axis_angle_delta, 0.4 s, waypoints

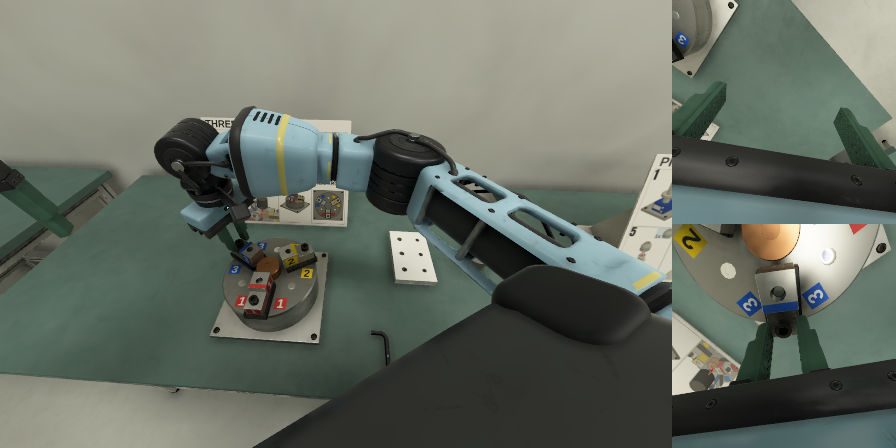R 558 20 138, 1 0 -100, -59 81 -1, 25. L 514 252 303, -1 0 -100, 0 100 0, 110. Base. Head -26 46. Camera 189 -35 506, 63 -30 -72, -44 -90 0

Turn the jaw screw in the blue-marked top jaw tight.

right position: 0.0 0.0 -0.2; rotation: 0.01 0.01 1.00 13.2; gripper: 0.1
left position: 0.0 0.0 0.0
base: 0.0 0.0 0.0
head: 0.1 -0.1
